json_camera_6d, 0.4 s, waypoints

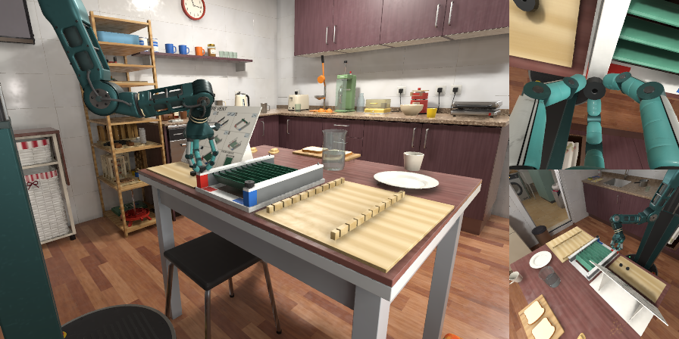R -178 -13 949, 3 96 26, 45 22 -87, 25, tips 0 -20 154, 19 11 153, -18 11 154. Base. Camera 322, -2 -96 -26
{"arm": {"position": [-0.178, -0.013, 0.949], "rotation": [0.894, -0.143, 0.424, 0.446, 0.222, -0.867], "gripper": 0.025, "thumb": [0.000, -0.020, 0.154], "index": [0.019, 0.011, 0.153], "middle": [-0.018, 0.011, 0.154]}, "base": [0.000, 0.000, 0.000]}

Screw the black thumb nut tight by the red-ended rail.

{"arm": {"position": [-0.178, -0.012, 0.949], "rotation": [0.933, 0.070, -0.352, -0.358, 0.244, -0.901], "gripper": 0.008, "thumb": [0.000, -0.008, 0.148], "index": [0.006, 0.004, 0.147], "middle": [-0.003, 0.001, 0.146]}, "base": [0.000, 0.000, 0.000]}
